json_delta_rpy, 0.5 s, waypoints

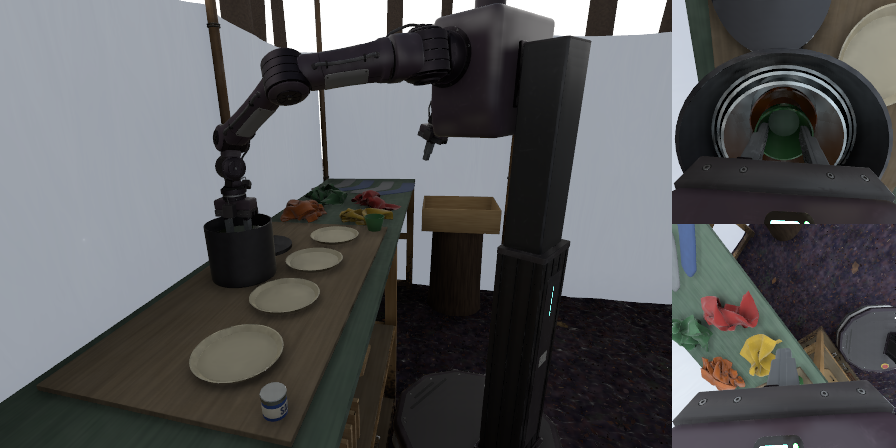R 438 -297 1065, 31 0 -95, -95 -1 -31, 0. L 488 508 920, -1 0 -100, -83 -56 1, 44. Base. Camera -446 923 1266, 73 -61 -30, -65 -76 -4

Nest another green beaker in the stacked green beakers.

{"right": {"position": {"x": 0.3, "y": 0.3, "z": 0.0}}, "left": {"position": {"x": -0.4, "y": 0.6, "z": -0.2}, "rotation": {"roll": 0.0, "pitch": 0.1, "yaw": -0.9}, "grip": 0.27}, "base": {"forward": 0.0, "left": 0.1, "turn_left": 0.0}}
